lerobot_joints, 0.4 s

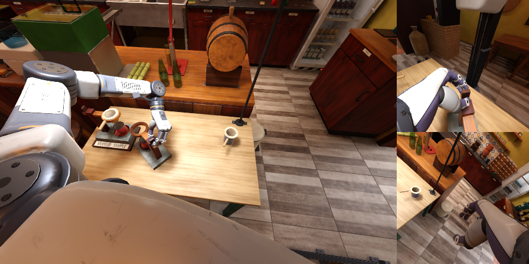R joints 79 70 -50 105 88 -83 8, 530 -341 1309, 0 0 -100, 91 43 0, 46, tips 15 16 124, 24 77 125, 7 77 125, -10 40 66, -22 40 59. L joints 80 58 -114 82 132 -92 -79, 350 344 1008, -63 18 -76, 29 96 -1, 16, tips 16 -29 124, 24 -60 126, 7 -60 125, -10 -42 57, -22 -41 51. Torso joints 858. Base. Camera 116 29 1559, 53 23 -82, 40 -92 0
{"right_j1.pos": 79.0, "right_j2.pos": 69.8, "right_j3.pos": -50.3, "right_j4.pos": 104.5, "right_j5.pos": 88.3, "right_j6.pos": -82.9, "right_j7.pos": 8.1, "right_grip.pos": 48, "right_thumb_x.pos": 15.3, "right_thumb_y.pos": 15.8, "right_thumb_z.pos": 124.3, "right_index_x.pos": 23.9, "right_index_y.pos": 77.0, "right_index_z.pos": 125.3, "right_middle_x.pos": 6.6, "right_middle_y.pos": 77.4, "right_middle_z.pos": 125.0, "right_ring_x.pos": -10.1, "right_ring_y.pos": 39.9, "right_ring_z.pos": 66.0, "right_little_x.pos": -21.6, "right_little_y.pos": 39.5, "right_little_z.pos": 59.0, "left_j1.pos": 80.1, "left_j2.pos": 58.1, "left_j3.pos": -113.7, "left_j4.pos": 82.3, "left_j5.pos": 131.7, "left_j6.pos": -92.0, "left_j7.pos": -79.3, "left_grip.pos": 17, "left_thumb_x.pos": 15.5, "left_thumb_y.pos": -29.1, "left_thumb_z.pos": 124.2, "left_index_x.pos": 24.2, "left_index_y.pos": -60.1, "left_index_z.pos": 125.6, "left_middle_x.pos": 6.6, "left_middle_y.pos": -60.2, "left_middle_z.pos": 125.3, "left_ring_x.pos": -9.9, "left_ring_y.pos": -42.5, "left_ring_z.pos": 56.6, "left_little_x.pos": -21.8, "left_little_y.pos": -41.4, "left_little_z.pos": 51.5, "t1.pos": 857.8, "forward.pos": 0.0, "left.pos": 0.0, "turn_left.pos": 0.0}

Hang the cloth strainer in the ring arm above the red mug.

{"right_j1.pos": 79.0, "right_j2.pos": 69.9, "right_j3.pos": -50.3, "right_j4.pos": 104.6, "right_j5.pos": 88.3, "right_j6.pos": -82.8, "right_j7.pos": 8.1, "right_grip.pos": 48, "right_thumb_x.pos": 15.4, "right_thumb_y.pos": 15.9, "right_thumb_z.pos": 124.3, "right_index_x.pos": 23.9, "right_index_y.pos": 76.9, "right_index_z.pos": 125.3, "right_middle_x.pos": 6.5, "right_middle_y.pos": 77.7, "right_middle_z.pos": 125.0, "right_ring_x.pos": -10.1, "right_ring_y.pos": 40.5, "right_ring_z.pos": 65.2, "right_little_x.pos": -21.1, "right_little_y.pos": 39.5, "right_little_z.pos": 59.1, "left_j1.pos": 81.3, "left_j2.pos": 57.8, "left_j3.pos": -115.4, "left_j4.pos": 81.7, "left_j5.pos": 132.4, "left_j6.pos": -91.8, "left_j7.pos": -80.1, "left_grip.pos": 26, "left_thumb_x.pos": 15.4, "left_thumb_y.pos": -27.2, "left_thumb_z.pos": 124.2, "left_index_x.pos": 24.2, "left_index_y.pos": -67.7, "left_index_z.pos": 125.7, "left_middle_x.pos": 6.6, "left_middle_y.pos": -66.2, "left_middle_z.pos": 125.3, "left_ring_x.pos": -9.9, "left_ring_y.pos": -40.5, "left_ring_z.pos": 63.6, "left_little_x.pos": -21.8, "left_little_y.pos": -40.3, "left_little_z.pos": 57.5, "t1.pos": 858.4, "forward.pos": 0.0, "left.pos": 0.0, "turn_left.pos": 0.0}
